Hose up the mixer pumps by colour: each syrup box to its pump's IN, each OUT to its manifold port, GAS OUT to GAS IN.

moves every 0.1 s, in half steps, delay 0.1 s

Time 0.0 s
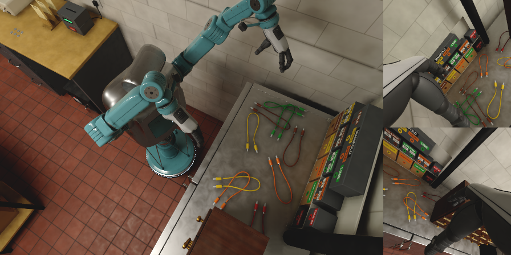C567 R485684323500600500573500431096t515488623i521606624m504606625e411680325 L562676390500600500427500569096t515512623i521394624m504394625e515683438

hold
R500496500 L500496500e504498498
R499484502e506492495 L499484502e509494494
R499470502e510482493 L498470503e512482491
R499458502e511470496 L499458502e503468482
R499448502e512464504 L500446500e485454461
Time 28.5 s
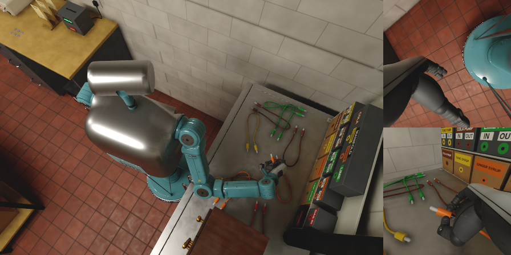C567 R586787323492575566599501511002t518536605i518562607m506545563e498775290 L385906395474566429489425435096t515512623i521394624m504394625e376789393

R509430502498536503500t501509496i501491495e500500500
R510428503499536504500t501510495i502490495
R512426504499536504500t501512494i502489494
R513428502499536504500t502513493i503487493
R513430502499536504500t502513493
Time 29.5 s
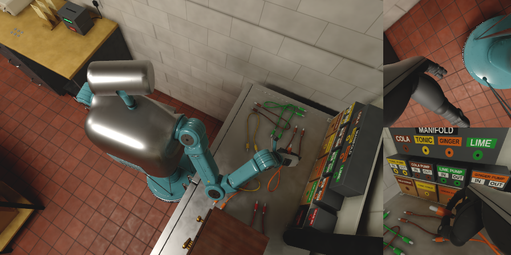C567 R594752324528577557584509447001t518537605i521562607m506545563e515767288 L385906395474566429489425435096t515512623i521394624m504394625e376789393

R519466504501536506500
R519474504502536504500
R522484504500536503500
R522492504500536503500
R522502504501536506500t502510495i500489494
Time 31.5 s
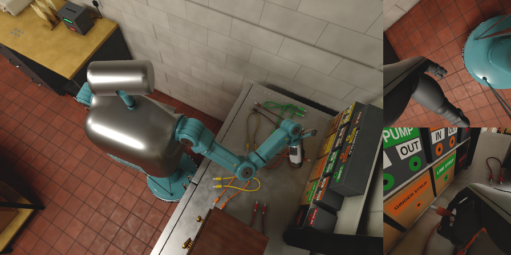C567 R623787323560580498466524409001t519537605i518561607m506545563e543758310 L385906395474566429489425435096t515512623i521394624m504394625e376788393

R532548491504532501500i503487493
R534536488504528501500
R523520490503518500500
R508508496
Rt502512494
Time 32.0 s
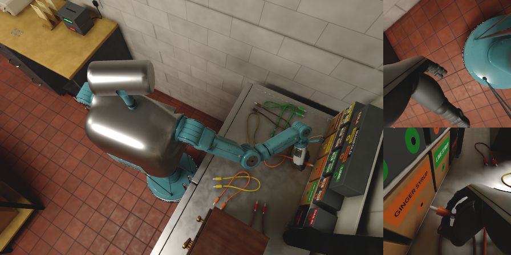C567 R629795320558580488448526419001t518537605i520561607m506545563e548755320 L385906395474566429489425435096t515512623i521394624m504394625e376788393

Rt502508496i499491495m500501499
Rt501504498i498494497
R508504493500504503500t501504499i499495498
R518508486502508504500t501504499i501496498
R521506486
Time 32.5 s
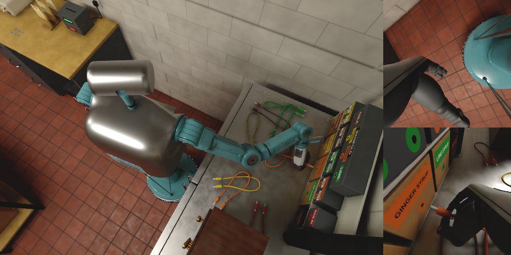C567 R631796319557581487445526420003t518536606i518562608m506546562e550754322 L385906395474566429489425435096t515512623i521394624m504394625e376788393

R517502490
R512498494t501504498i500496498
R509496494
R505494496
R504490498t501503499
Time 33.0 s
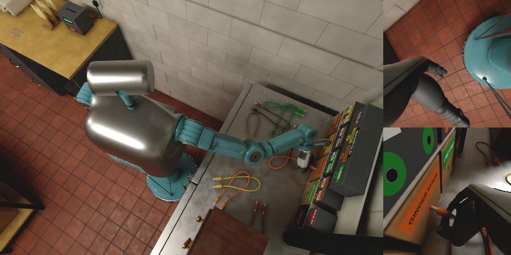C567 R634795317557581487445526421003t518536605i518562607m506546562e552751324 L385906395474566429489425435096t515512623i521394624m504394625e376788393

R504490498i501497498
R504490498t501504499i501496498
R504494498t501505498i501495498
R505500496t501506498i501494498
Rt501506497i501493497
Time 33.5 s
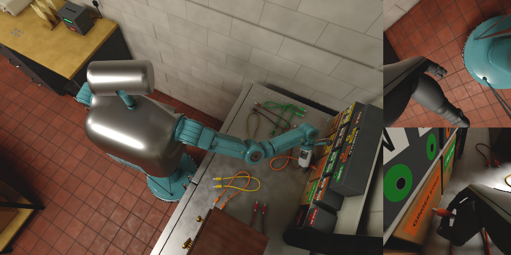C567 R634794317557581487445526421003t518536605i518562607m506546562e552750324 L385906395474566429489425435096t515512623i521394624m504394625e376788393

Rt501507497i501492496
Rt502508497
hold
Rt502509496i502490496m500499501
R506498495t503516491i503484491m500499502
R512498494t504522486i505479486
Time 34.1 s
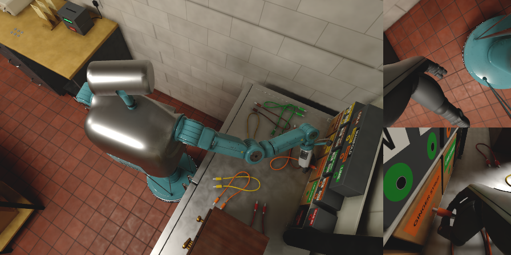C567 R634794317556582487445526421001t518537605i520562607m506545563e552750324 L385906395474566429489425435096t515512623i521394624m504394625e376788393

R519496492i503478486m500500501
R522494491t504521486m500500499
R519496492
R520496490
R521496489
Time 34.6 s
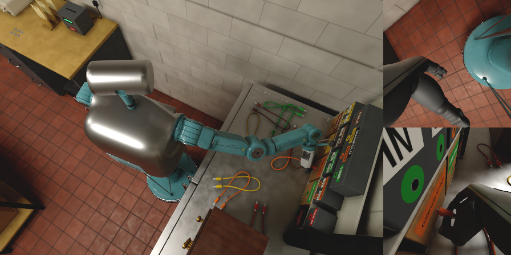C567 R637794316556582487444526421000t516538604i518562607m506545563e555746328 L384906395474566429489425435096t515512623i521394624m504394625e376788393

R522494487
hold
hold
hold
R509498494500498500500
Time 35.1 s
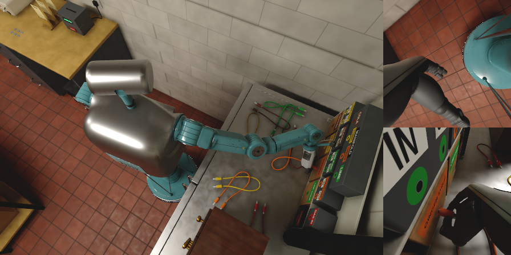C567 R637794315556582487444526421000t515539604i518562607m506545563e555746328 L384906395474566429489425435096t515512623i521394624m504394625e376788393

R500500500t504514492i503483492
R497500500502500501500t501505498i501494498
Rt499500500i499500500
Rt499499499i498501499
Rt500498500i499501499
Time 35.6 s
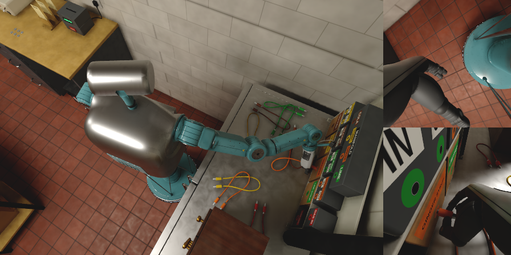C567 R637794315556582487444526422003t515537605i518564608m506545563e554747327 L385906395474566429489425435096t515512623i521394624m504394625e377788393

Rt500498500i499501499
Rt500498500
hold
R498502503
R481504506498498499500
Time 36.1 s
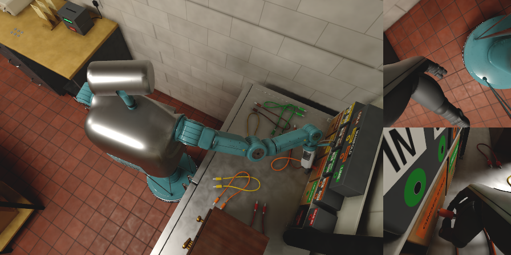C567 R637794316556582488444526422006t515535605i517566607m506545563e554747327 L385906395474566429489425435096t515512623i521394624m504394625e376788393

R466506509e478532463
R472504504e485520471
R489502502t501497501i500499500m500499505
Rt502496501m500499506
Rt503501502i500498501m500499511
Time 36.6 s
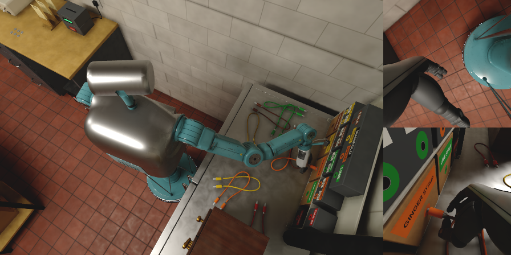C567 R632795317557581487445526421006t515533605i518565607m506544565e551752321 L385906395474566429489425434096t515512623i521394624m504394625e377788393

Rt502504501i500496501
Rt501504501i500496501
Ri501495500
Rt500501500i501495500
Ri501494500
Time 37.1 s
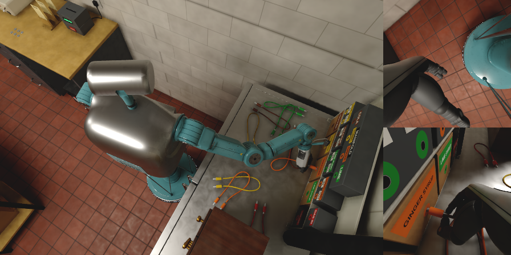C567 R632795317556582487445526421001t517536607i518560608m507543574e551752321 L385906395474566429489425435096t515512623i521394624m504394625e377788393

Rt500501500i500499500
Rt500502500
Rt501501498i501495497
Rt501506496i502490495m500500498
Rt502510493i503486492m500500497
Rm500500497
Rt502512493i503487492m500500497
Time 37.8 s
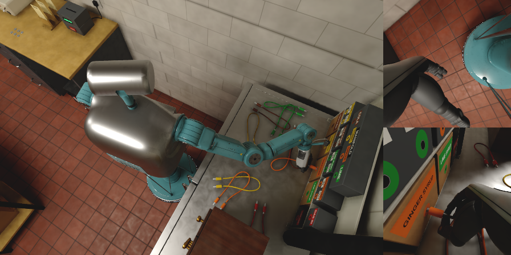C567 R632795317556582488445526421000t518537606i519556608m507543571e551752321 L385906395474566429489425435096t515512623i521394624m504394625e377788393

R504498498t502513493i503487492m500500497
R506496495m500500497
R512494491m500500497
R517494488m500500497
R521492486
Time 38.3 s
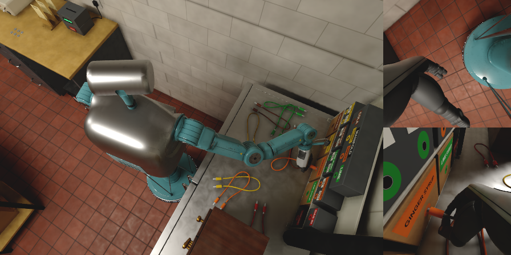C567 R632794317556582488445526421000t516537606i519555607m507543567e552751322 L385906395474566429489425435096t515512623i521394624m504394625e377788393

R524492485i503486492m500500497
R525492487
R524496488
R520496490m500501499
R520498490
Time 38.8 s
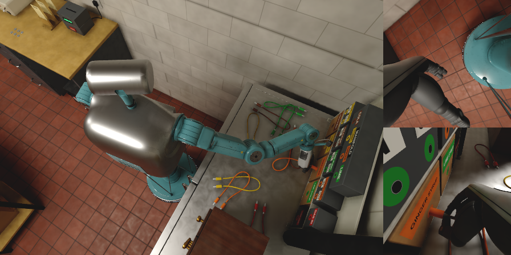C567 R633794316556582487444526421000t516537606i519556607m507543564e553749324 L384906395474566429489425435096t515512623i521394624m504394625e377788393

hold
hold
hold
R511498496t503511494i502488494m500501501
R501500498502500501500t502502499i501498497m500500505
R501500498t501493501i499508500m500498508
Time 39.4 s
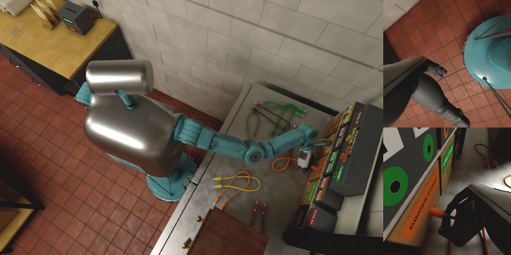C567 R633794316556582487444526421000t517537606i520556607m507545564e552750323 L385906395474566429489425435096t515512623i521394624m504394625e377788393

R501496498t500490502i497512500m500499508
R492488501t500488503i497513501m499500506
R483478502t500493501i498506501m499501505
R478466503t500498499i500501500
R478460503i500499500m500500501
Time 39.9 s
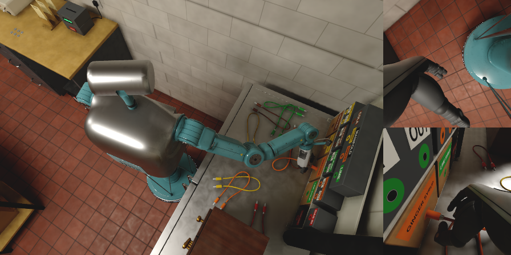C567 R630789317555582488444526421016t517525607i517568608m506543574e551751319 L385906395474566429489425435096t515512623i521394624m504394625e377788393

R486474502t500501499
hold
R500500500
hold
hold
Re498508509
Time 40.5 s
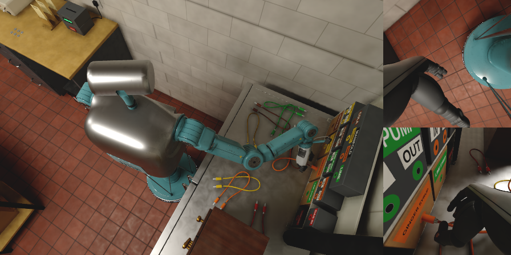C567 R628786317555582488444526421015t517526606i517568608m506543574e550751318 L385906395474566429489425435096t515512623i521394624m504394625e377788393

Re495518524
Re492524534
Re492524537
Re492520537
hold
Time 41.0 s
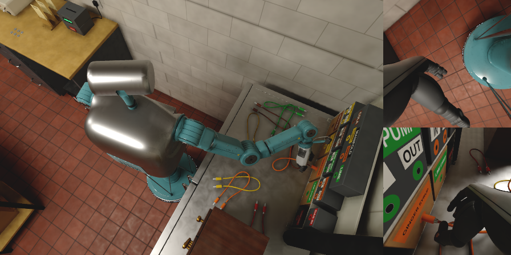C567 R628786317555583488444526421015t517526606i517568608m506543574e548757326 L385906395474566429489425435096t515512623i521394624m504394625e376789393

Re498506513
hold
hold
hold
R492488494499488504500t500501500i500498500
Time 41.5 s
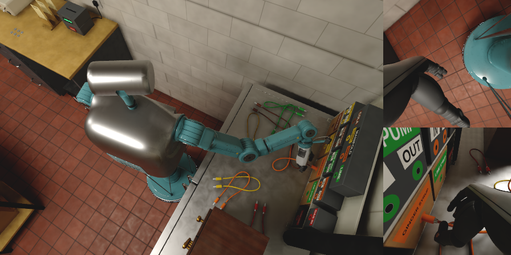C567 R628786317555582488444526421015t517526606i517568608m506543574e548758328 L385906395474566429489425435096t515512623i521394624m504394625e376789393

R484478488503476510500i500498499
R481474478505470514500t501506498i501495498m500500497
R483474472504468515500t500501500i500499500m500501500
R485474466501468516500t500504499i500496499m500500498
R486474462501468516500t500498501i500502501m500500502
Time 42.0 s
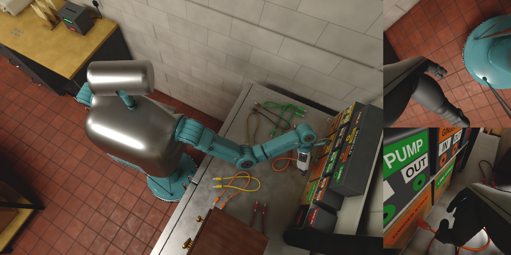C567 R624780312546589503463523410010t517529606i518565607m506544573e545759318 L385906395474566429489425435096t515512623i521394624m504394625e376789393

R486474459499466514500
R484474458499466514500e490504480
R483478457499468514500e492510501
R480482457498468516500e492510504
R478484456495468516500e491508496
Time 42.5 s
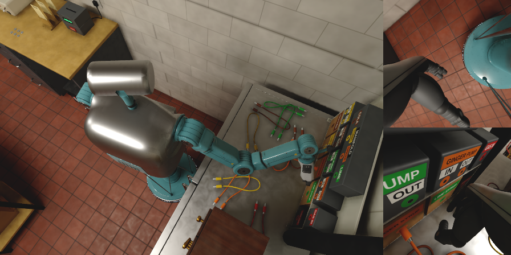C567 R618774301531594515490519402012t518528606i518566607m506543575e543760313 L385906395474566429489425434096t515512623i521394624m504394625e377788393

R475484456494466515500e492508491
R473486457495466514500e488508489
R470490457495468514500e488508486
R469494459492468514500e486508482
R466496459492466514500e481510478
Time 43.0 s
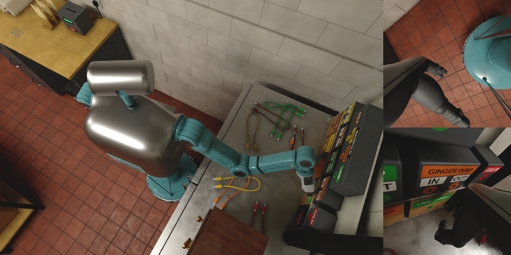C567 R610771290513598517518515403012t517528606i518566607m506543575e540762310 L385906395474566429489425435096t515512623i521394624m504394625e376789393

R462498461492466514500e477512475
R459504464490468513500e472514471
R457508467490468513500
R454510468489468512500
R451514468489468512500
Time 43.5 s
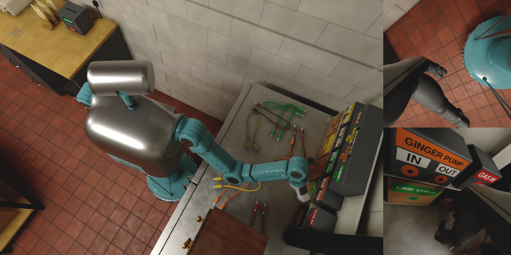C567 R598772280498599510545510411012t517528606i518566607m506543575e531766302 L385906395474566429489425435096t515512623i521394624m504394625e376789393

R450516470490466510500
R448520473490466510500
R447522475488468509500
R445526476487468508500
R446528479487468508500
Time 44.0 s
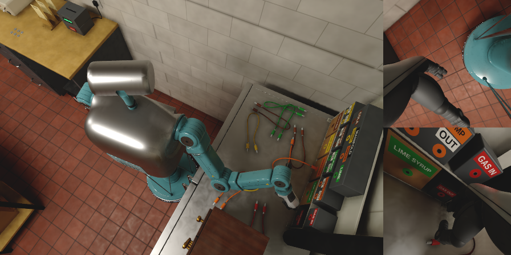C567 R584777272488599497569506428012t517528606i518566607m506543575e516773296 L385906395474566429489425435096t515512623i521394624m504394625e376789393

R446530482487468508500
R446530485485468506500
R446532485486468505500e414512485
R451532485486466505500
R455534486486466505500
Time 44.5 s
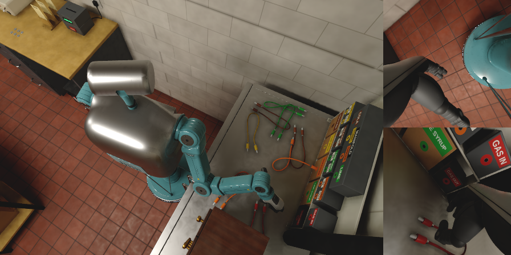C567 R571785268486597481586503449012t517528606i518566607m506543575e499776293 L385906395474566429489425435096t515512623i521394624m504394625e376789393

R460534490486468502500
R468534493487470500500
R475532496489474502500
R487520498493484500500
hold
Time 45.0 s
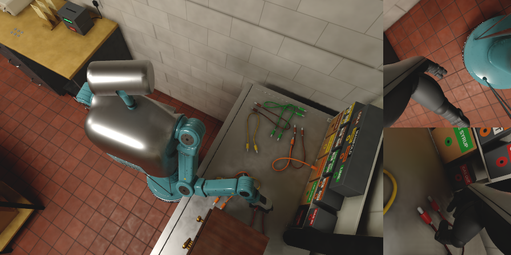C567 R562793265492594466597500474012t517528606i518566607m506543575e478777293 L385906395474566429489425435096t515512623i521394624m504394625e376788393

R500502500500500500500
hold
R499502502
R499514502502502501500
R498528503
R496536505502504501500
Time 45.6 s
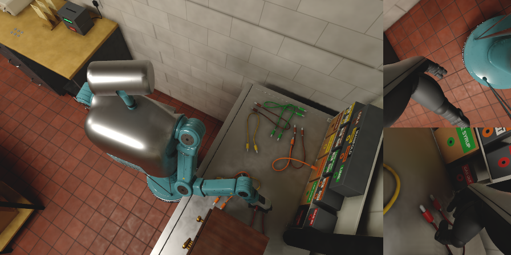C567 R562795265491594467597500474012t517528606i518566607m506543575e477778295 L385906395474566429489425435096t515512623i521394624m504394625e376788393

R496536505
R495534504500502500500
R494530501
R493522502
R493514502
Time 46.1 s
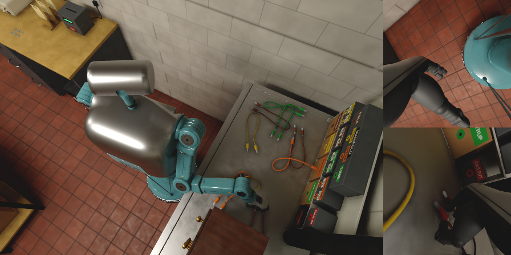C567 R560804266490594467596500472012t517528606i518566607m506543575e474780299 L385906395474566429489425435096t515512623i521394624m504394625e376788393

R492508501
R492504501
R494504501
R497504500
hold
